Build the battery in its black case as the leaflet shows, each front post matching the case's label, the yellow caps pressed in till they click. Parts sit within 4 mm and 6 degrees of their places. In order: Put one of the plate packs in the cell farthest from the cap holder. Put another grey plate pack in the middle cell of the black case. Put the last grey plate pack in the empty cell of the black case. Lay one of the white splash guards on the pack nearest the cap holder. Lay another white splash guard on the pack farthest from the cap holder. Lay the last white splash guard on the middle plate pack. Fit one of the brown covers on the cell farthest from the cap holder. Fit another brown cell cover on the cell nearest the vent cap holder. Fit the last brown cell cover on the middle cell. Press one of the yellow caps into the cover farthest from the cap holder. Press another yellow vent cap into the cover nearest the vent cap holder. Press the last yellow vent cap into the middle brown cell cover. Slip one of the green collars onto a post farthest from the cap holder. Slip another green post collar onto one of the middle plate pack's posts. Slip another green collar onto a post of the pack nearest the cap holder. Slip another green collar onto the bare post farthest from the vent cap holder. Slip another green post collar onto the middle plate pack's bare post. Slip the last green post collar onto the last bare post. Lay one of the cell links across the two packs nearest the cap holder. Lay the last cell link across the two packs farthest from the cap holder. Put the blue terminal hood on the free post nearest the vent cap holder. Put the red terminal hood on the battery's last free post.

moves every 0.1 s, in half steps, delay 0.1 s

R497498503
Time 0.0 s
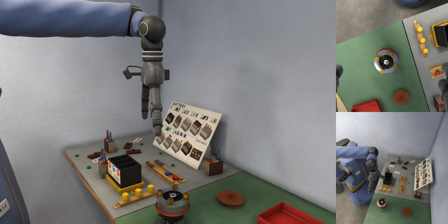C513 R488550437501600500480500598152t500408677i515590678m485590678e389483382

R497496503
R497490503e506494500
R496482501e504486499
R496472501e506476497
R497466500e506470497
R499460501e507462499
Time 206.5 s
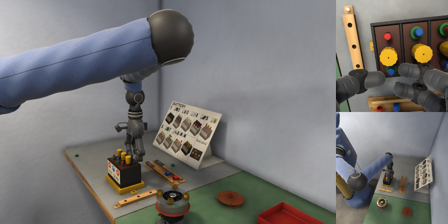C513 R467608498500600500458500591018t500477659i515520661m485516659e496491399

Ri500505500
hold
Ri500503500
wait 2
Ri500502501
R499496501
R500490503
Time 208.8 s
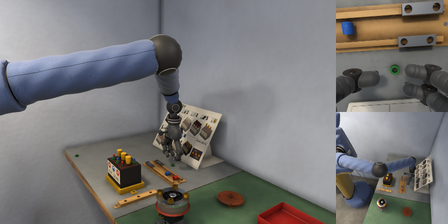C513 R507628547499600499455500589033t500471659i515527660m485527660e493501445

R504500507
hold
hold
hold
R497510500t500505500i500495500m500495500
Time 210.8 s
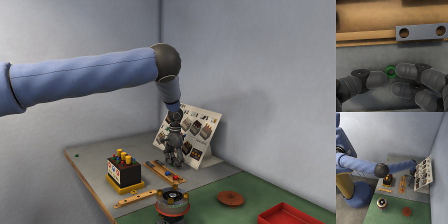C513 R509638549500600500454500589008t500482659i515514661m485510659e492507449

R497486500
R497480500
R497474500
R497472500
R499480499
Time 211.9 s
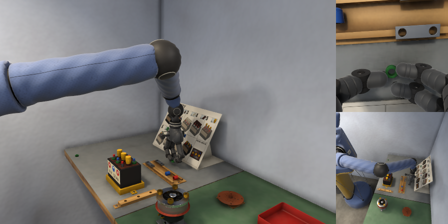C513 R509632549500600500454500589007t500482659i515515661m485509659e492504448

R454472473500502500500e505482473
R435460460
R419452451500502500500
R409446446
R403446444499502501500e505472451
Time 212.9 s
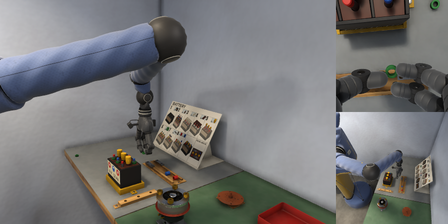C513 R472611527501600501457499590007t500482659i515515661m485509659e494490425

R423462455499502501500e497484477
R440478467t500503499i500494497
R463492480
R482502490
hold
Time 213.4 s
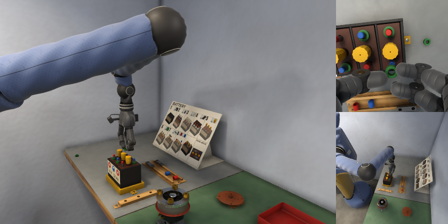C513 R455604516501600501459500591007t500482659i515514661m485509659e494486420

hold
hold
hold
R496498501
R494502503
R494506503
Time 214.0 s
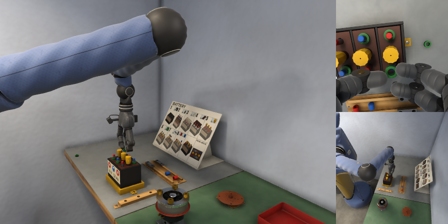C513 R454605516500600500459500591007t500482660i515514661m485509659e494487420

R496506501
R497504500
R496500499
R494498497
R493498498
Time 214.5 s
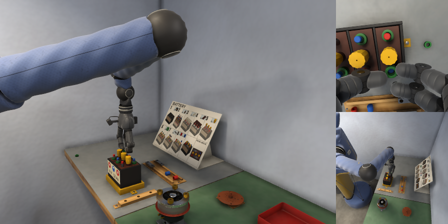C513 R454606516500600500459500591008t500482660i515514661m485509659e494488421

R496500499
R497502500
R499504501
R497506500
hold
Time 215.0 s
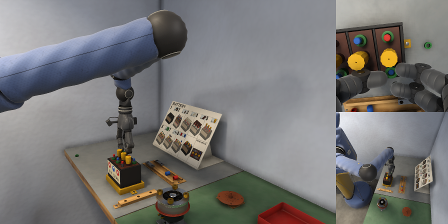C513 R454607516500600500459500591007t500482660i515514661m485509659e494488421

hold
hold
Rt500503499i500496498
Rt500501499i500499499
Rt500499500i500501500m500501500
Rt500497500i500502500m500503500
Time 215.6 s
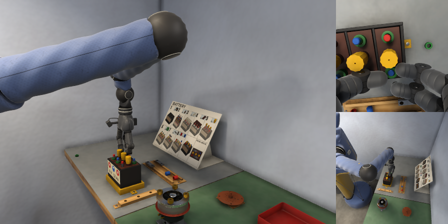C513 R454608516500600500459500591007t500482660i515514661m485509659e495489421

Rt500496500i500504500m500504500
Rt500491500i500510500m500513501
Rt500490500i500512499m500515501
Rt500493500
Rm500507500
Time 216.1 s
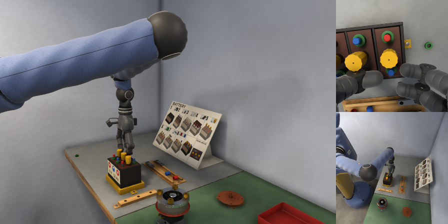C513 R454608516500600500459500591025t500474659i515522661m485520660e495489421

Rt500497500i500501500
hold
Rt500498500
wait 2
R497496500
R496490501
R491482506
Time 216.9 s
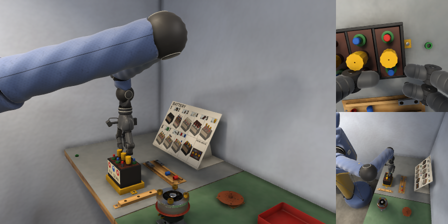C513 R454608516500600500459500591034t500470658i515527660m485527660e494489421

R476468518500502500500t500501500
R456458532t500502500e484472538
R433466551e478472569
R414486567500502500500e475484592
R404514574500504500500e473504610
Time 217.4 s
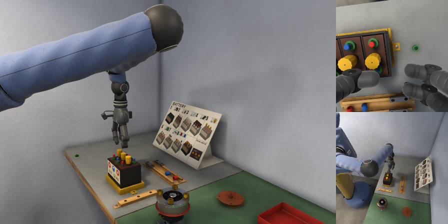C513 R446601522500600500459500591033t500471659i515527660m485527660e491483430

R404532574e469518617
R401538574500502500500e467524616
R401540574e462528615
R403542572503502500500e458530611
R401542574503504500500e452530608
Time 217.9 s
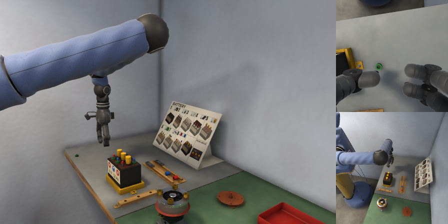C513 R421609541500600499462501592033t500471659i515527660m485527660e482486461

R401542574
R403542575
R403540575503502500500e438540600
R403542572503504500500e431538598
R409538570e434538587
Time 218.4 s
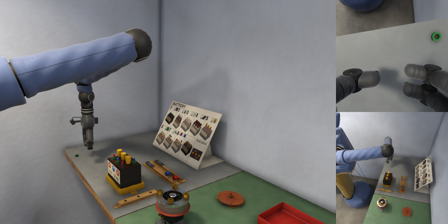C513 R396620561500600499464501593033t500471659i515527660m485527660e466494490

R417534561501502501500e438536574
R440524544
R464514526
R484504513
hold
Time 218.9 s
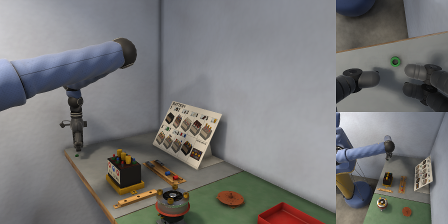C513 R378629575500600499466501594033t500471659i515527660m485527660e452501507

R497498500501500499500
hold
R497500500t500504500i500496500m500496500
R497508500t500505500i500495500m500495500
R496520501i500495500
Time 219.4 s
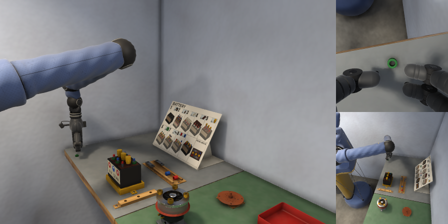C513 R377629575500600500466500594032t500472659i515526660m485526660e451501508

R496530501t500503500i500495500m500495500
R497534500t500503500i500495500m500495500
R497530500t500503500i500495500m500495500
R499520499t500503500i500495500m500495500
R499510499t500504500i500495500m500495500
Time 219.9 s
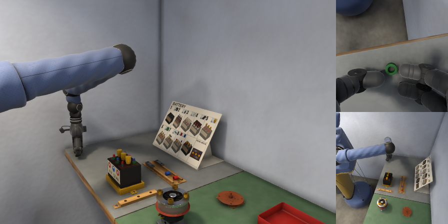C513 R377636576500600500466500594018t500478659i515518660m485519660e451507509

Rt500504500i500495500m500495500
Rt500504500i500495500m500495500
Rt500499500i500499500m500495500
Rt500499499i500500499m500495500
Rm500495500
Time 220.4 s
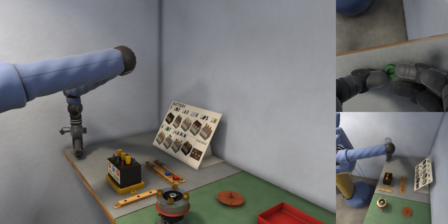C513 R377638576500600500466500594009t500481659i515514661m485511660e451508510

Rt500503499i500498499m500500499
Rt500505498i500496499m500500499
R496496499
R497494500
R497488500i500495498
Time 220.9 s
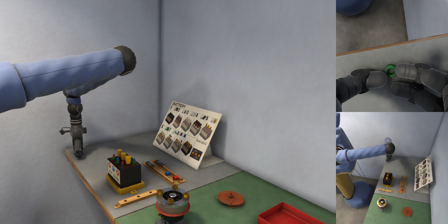C513 R377638576500600500466500594007t500482659i515514661m485509659e451508510

R497480500e499486499
R497474500t500503499e501484496
R497472500e503484494
R499482499e500492497
hold
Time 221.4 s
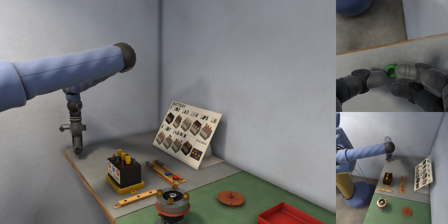C513 R377633576500600500466500594007t500482659i515514661m485509659e451504509

hold
hold
R507494493
R520486480
R542474462
R560466447500498500500e557476439
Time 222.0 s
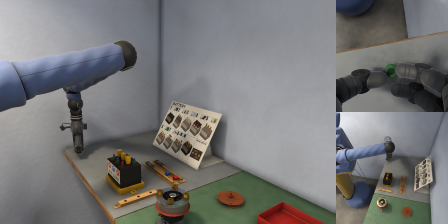C513 R379631574500600500466500594007t500482659i515514661m485509659e453503507

R577458433e568466420
R583454428499498501500e569464410
R586454425e568468403
R587454426497498500500e564468399
R589454425499498499500e559470395
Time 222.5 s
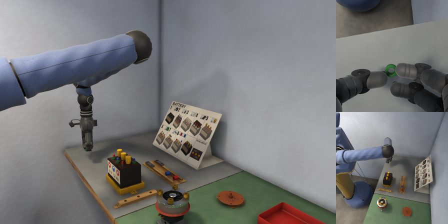C513 R402620555500600501464499593007t500482659i515514661m485509659e473492480

R587454426499496499500e557474392
R587454426e554474386
R586454425497498500500e548480386
R587452426497498500500e543480383
R587454426i500494497e537480380
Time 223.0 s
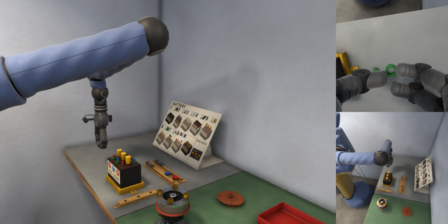C513 R423610538500600501462499593007t500482659i515514661m485509659e484486456

R587454426499498499500e531484380
R586460425499498499500e527492382
R587472423499498499500e523502386
R586488428499498499500e521512390
R573508437499498499500e517522414
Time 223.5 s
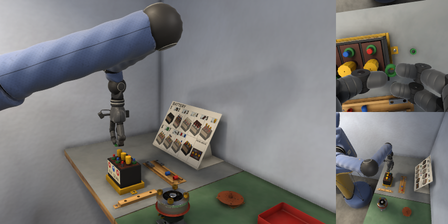C513 R447600518500600501460499592007t500482659i515514661m485509659e492483424

R556522451499498499500e514528439
R533524471e510524465
R514516486
R501506496
R497500500
